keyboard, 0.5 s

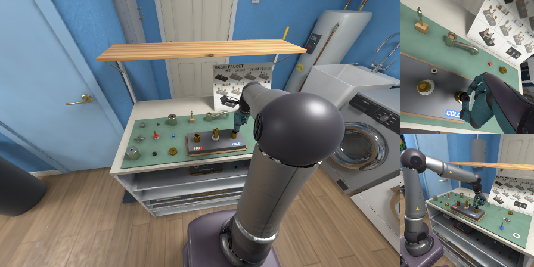R 184 485 495, -5 94 -34, 12 34 93, 8, tips 18 30 107, 18 62 109, 7 45 64, -10 42 58, -22 41 52. Base. Head -7 46. Camera 580, 0 72 70, 100 0 0

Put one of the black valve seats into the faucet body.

> f7 w2 i1 l1 x8
